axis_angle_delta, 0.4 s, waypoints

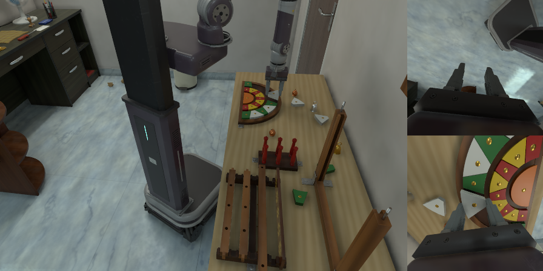R 306 -348 63, 0 1 -100, -45 90 0, 48. L 150 383 152, 0 0 -100, -76 -65 0, 47. Base. Camera -762 -763 745, 60 48 -65, 59 -80 -4

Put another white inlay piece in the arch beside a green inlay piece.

right position: 0.0 0.0 -0.8; rotation: -0.01 0.03 1.00 1.5; gripper: 4.4
left position: 0.0 0.0 0.0; rotation: -0.79 0.61 -0.03 0.1
base: 0.0 0.0 0.0
